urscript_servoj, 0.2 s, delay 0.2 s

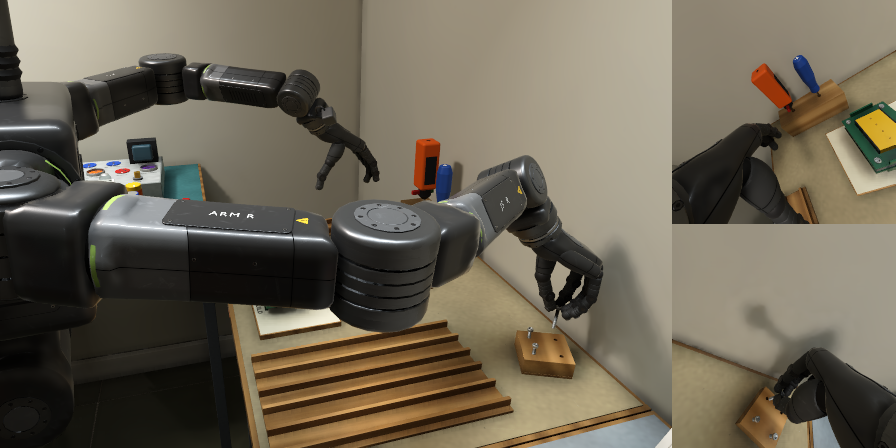R joints 89 30 -87 58 54 -66 60, 704 -274 93, 0 0 -100, 91 -40 0, 2, tips 15 37 124, 21 53 126, 4 55 125, -12 49 122, -28 51 109. L joints 99 46 -96 93 64 -63 55, 598 218 142, -1 -1 -100, -100 0 1, 96, tips 15 21 119, 21 -113 120, 3 -99 125, -13 -114 118, -28 -111 97. Torso joints 256. Base. Camera 113 -714 529, 40 81 -42, 90 -44 0
servoj([1.5476, 0.5263, -1.5253, 1.0197, 0.9501, -1.1490, 1.0421]) # right
rq_move(249) # right
set_thumb([0.015, 0.037, 0.124]) # right
set_index([0.021, 0.053, 0.126]) # right
set_middle([0.004, 0.055, 0.125]) # right
set_ring([-0.012, 0.049, 0.122]) # right
set_little([-0.028, 0.051, 0.109]) # right
servoj([1.7344, 0.7974, -1.6780, 1.6306, 1.1225, -1.1072, 0.9606]) # left
rq_move(0) # left
set_thumb([0.015, 0.021, 0.119]) # left
set_index([0.021, -0.113, 0.120]) # left
set_middle([0.003, -0.099, 0.125]) # left
set_ring([-0.013, -0.114, 0.118]) # left
set_little([-0.028, -0.111, 0.097]) # left
set_torso([0.256])
set_base([0.000, 0.000, 0.0000])

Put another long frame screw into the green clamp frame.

servoj([1.6008, 0.6597, -1.5241, 1.3656, 1.0242, -1.1692, 0.9374]) # right
rq_move(253) # right
set_thumb([0.015, 0.038, 0.124]) # right
set_index([0.021, 0.053, 0.125]) # right
set_thumb([0.015, 0.022, 0.119]) # left
set_middle([0.004, -0.098, 0.125]) # left
set_little([-0.029, -0.112, 0.097]) # left
set_base([0.000, 0.000, -0.0001])
